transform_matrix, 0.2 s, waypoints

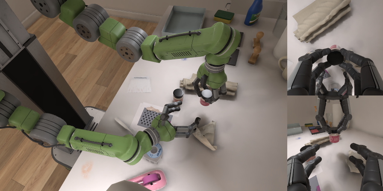R 632 68 77, 49 84 -22, 86 -50 0, 75, tips 18 -46 147, 18 46 147, -18 45 146, -18 -45 146. L 680 157 110, -1 0 -100, 89 -46 -1, 20, tips 19 18 145, 18 -18 145, -18 -16 145, -18 17 145. Camera 703 -299 736, -32 49 -81, 91 39 -12
right matrix: 0.109 0.864 0.492 0.632 0.195 -0.504 0.842 0.068 0.975 0.005 -0.223 0.077; gripper: 0.075; thumb: 0.018 -0.046 0.147; index: 0.018 0.046 0.147; middle: -0.018 0.045 0.146; ring: -0.018 -0.045 0.146
left matrix: 0.460 0.888 -0.011 0.680 0.888 -0.460 0.001 0.157 -0.004 -0.010 -1.000 0.110; gripper: 0.020; thumb: 0.019 0.018 0.145; index: 0.018 -0.018 0.145; middle: -0.018 -0.016 0.145; ring: -0.018 0.017 0.145

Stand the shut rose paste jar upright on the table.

right matrix: 0.109 0.865 0.489 0.627 0.194 -0.501 0.843 0.059 0.975 0.003 -0.223 0.077; thumb: 0.018 -0.045 0.147; index: 0.018 0.046 0.146
left matrix: 0.461 0.888 -0.003 0.680 0.888 -0.461 0.002 0.161 0.000 -0.004 -1.000 0.086; gripper: 0.006; thumb: 0.016 -0.008 0.130; index: 0.024 0.022 0.120; middle: -0.012 0.019 0.125; ring: -0.012 -0.020 0.124
